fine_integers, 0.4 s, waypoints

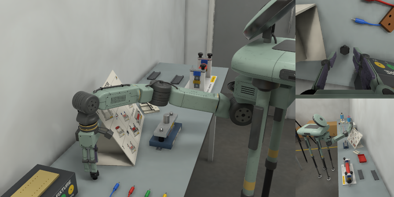R 543 570 72, 0 0 -100, -53 85 0, 48. Base. Camera -208 1134 735, 59 -70 -41, -77 -64 -3
54262,56952,7166,-8656,30167,-10,4836,0,0,0

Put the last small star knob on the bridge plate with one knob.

54202,56910,3577,-8510,30202,-7,4836,5,-5,0
